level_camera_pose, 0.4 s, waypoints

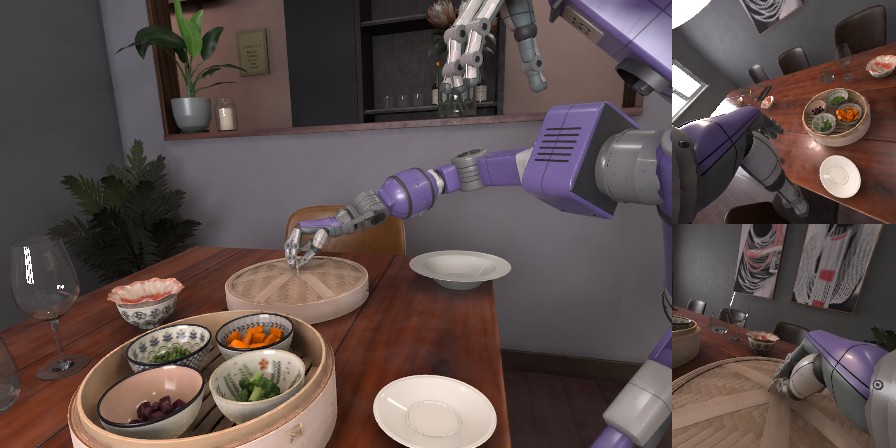R -106 288 907, -46 80 -39, -88 -46 10, 0, tips 15 44 123, 24 51 126, 7 51 124, -10 43 56. L 169 -42 452, 0 100 0, 91 0 42, 96, tips 15 12 123, 21 -106 124, 4 -106 125, -13 -107 122. Camera 1126, -1 22 98, 100 5 0
R474572477454580461412454510000t500500500i500500500m500500500r500500500 L542489363500600500591500542096t500500500i500500500m500500500r500500500

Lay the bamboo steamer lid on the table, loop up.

R474571477455580461411455510000t500496500i500505501m500504500r500499500
